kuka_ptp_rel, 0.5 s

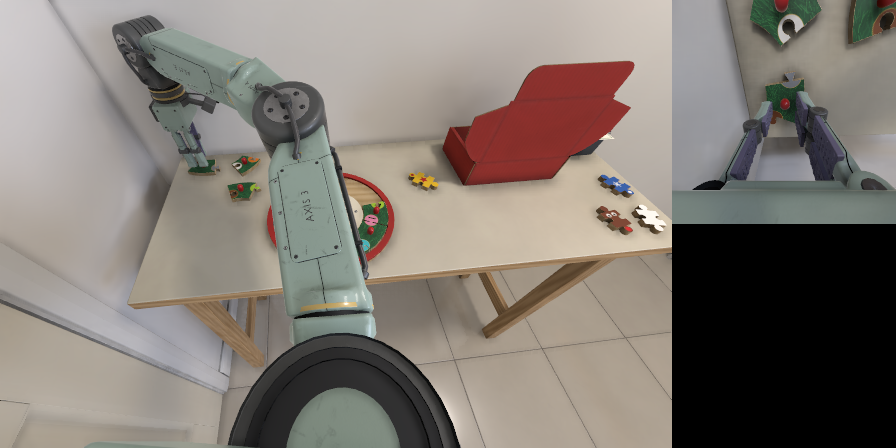R joints -8 105 -96 53 -75 94 143, 769 382 45, 0 0 -100, -99 -14 0, 30. Torso joints 569. Camera 232 5 472, 62 4 -78, 6 -100 0

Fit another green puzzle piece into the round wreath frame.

PTP_REL {A1 0.35, A2 -1.08, A3 -0.52, A4 0.93, A5 -0.47, A6 -1.25, A7 0.39}
GRIP(9.7)
